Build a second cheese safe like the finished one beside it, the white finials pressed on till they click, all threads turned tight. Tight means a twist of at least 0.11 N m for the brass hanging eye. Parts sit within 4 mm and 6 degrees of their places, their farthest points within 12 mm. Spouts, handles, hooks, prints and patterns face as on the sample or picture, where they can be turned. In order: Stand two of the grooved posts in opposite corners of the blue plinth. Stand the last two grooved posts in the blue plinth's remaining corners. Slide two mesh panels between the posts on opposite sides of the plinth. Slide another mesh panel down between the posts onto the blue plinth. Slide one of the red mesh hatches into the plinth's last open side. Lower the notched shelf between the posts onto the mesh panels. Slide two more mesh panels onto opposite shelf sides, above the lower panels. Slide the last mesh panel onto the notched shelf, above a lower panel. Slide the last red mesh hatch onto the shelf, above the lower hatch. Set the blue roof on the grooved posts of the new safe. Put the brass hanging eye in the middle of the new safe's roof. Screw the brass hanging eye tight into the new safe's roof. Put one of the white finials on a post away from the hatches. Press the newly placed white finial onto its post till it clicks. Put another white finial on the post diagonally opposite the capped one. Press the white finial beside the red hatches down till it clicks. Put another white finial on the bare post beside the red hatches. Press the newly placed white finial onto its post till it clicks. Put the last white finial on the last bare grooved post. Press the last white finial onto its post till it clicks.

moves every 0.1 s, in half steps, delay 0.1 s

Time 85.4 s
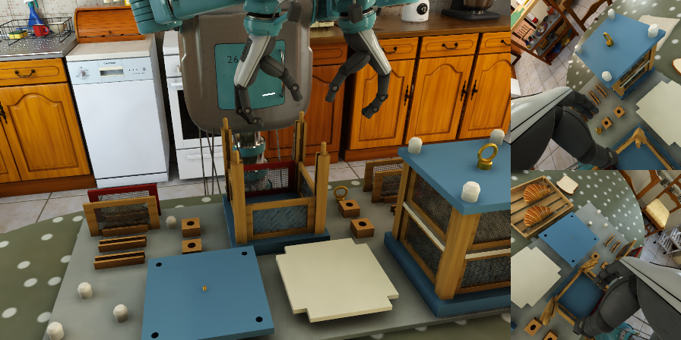C529 R509566432552585509416553486070t515504625i521589626m504589625e449527474 L545567438458591494411458485071t515496624i521411626m504411625e579521499

L500500500498500501500
hold
B501500500
B508500500
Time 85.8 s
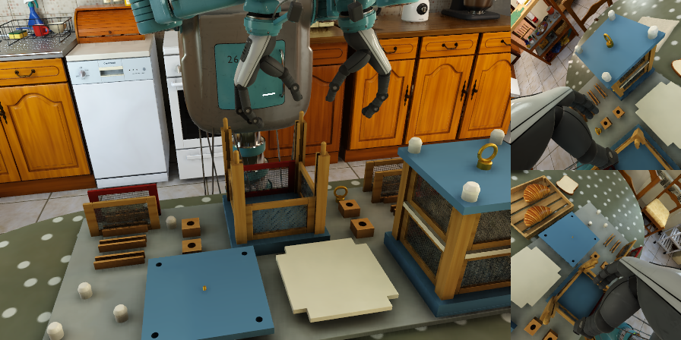C529 R509566432552585509416553486070t515504625i521589626m504589625e449527474 L545567438458591493411458486071t515496624i521411626m504411625e579521499

B522500500
B537500500
B549500500
B554500499
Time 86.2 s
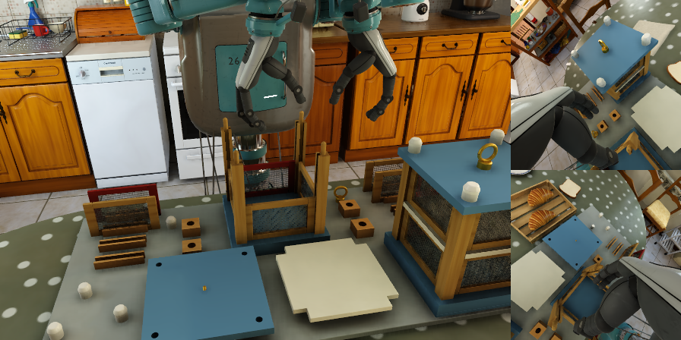C529 R510566420552585508416553486070t515504625i521589626m504589625e451527460 L546567426458591493411458486071t515496624i521411626m504411625e582521485

B554500499
B549500500
B540500500
B527500500
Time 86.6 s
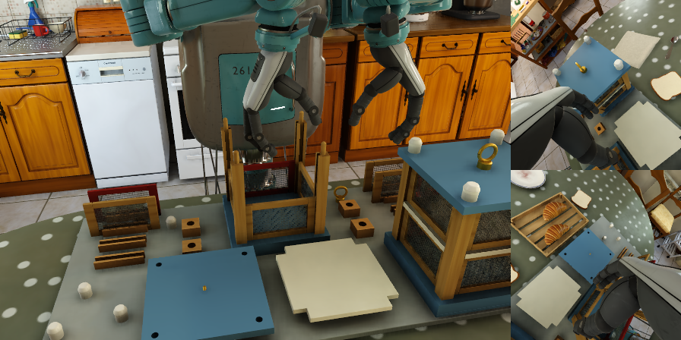C529 R514567397552585509416553486070t515504625i521589626m504589625e455527438 L550567403458591493411458486071t515496624i521411626m504411625e585521463

B511500500
hold
hold
hold
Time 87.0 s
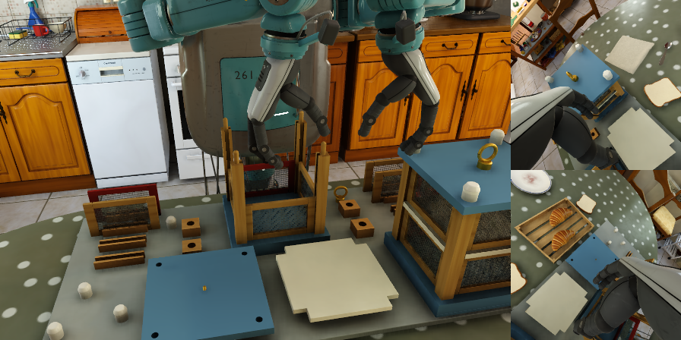C529 R515566393552585509416553486070t515504625i521589626m504589625e455527435 L551567399458591493411458486071t515496624i521411626m504411625e586521460

hold
hold
hold
R502520499 L500520500
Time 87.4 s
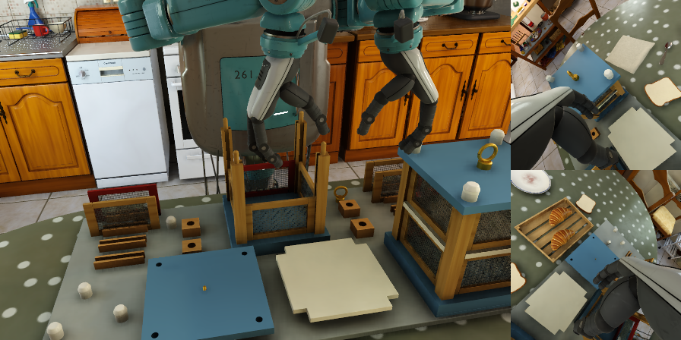C529 R515566393552585509416553486070t515504625i521589626m504589625e455527435 L551567399458591493411458486071t515496624i521411626m504411625e586521460

R502548496e494512497 L500548496
R503578494e492526495 L500578493
R500594493e492542495 L500596493
R500606496 L500606496
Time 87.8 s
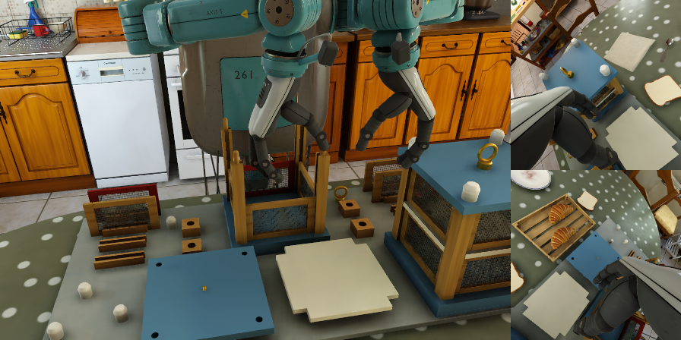C529 R515578392552585509416553486070t515504625i521589626m504589625e454533434 L551579398458591493411458486071t515496624i521411626m504411625e586528459

R500608500 L499610498
R500610500 L500610500
R500608500 L500608500e495550499
R497602499 L503602501
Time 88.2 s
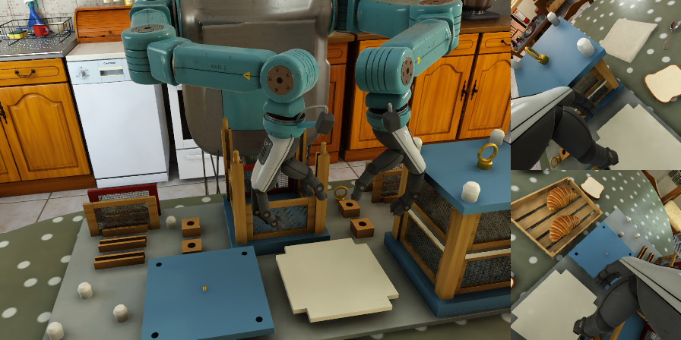C529 R516602391552585509416553486070t515504625i521589626m504589625e454545435 L551603397458591493411457486071t515496624i521411626m504411625e586540458

R496594500 L503592501
R497574499 L503574501
R497554499 L503554501
R498528501 L503528501
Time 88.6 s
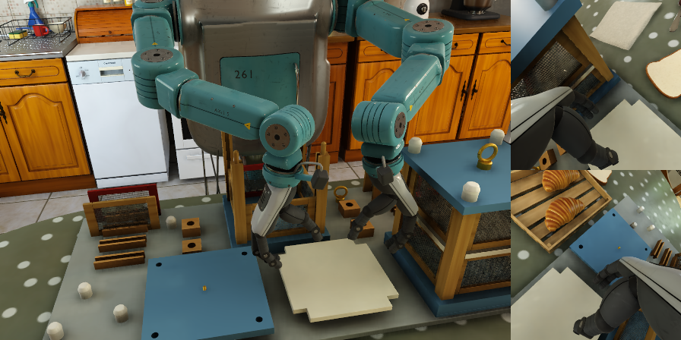C529 R515620391552585509416553486070t515504625i521589626m504589625e456554437 L551621397458591493411457486071t515496624i521411626m504411625e584549458

hold
hold
hold
hold
R502512499 L499514498500498500500
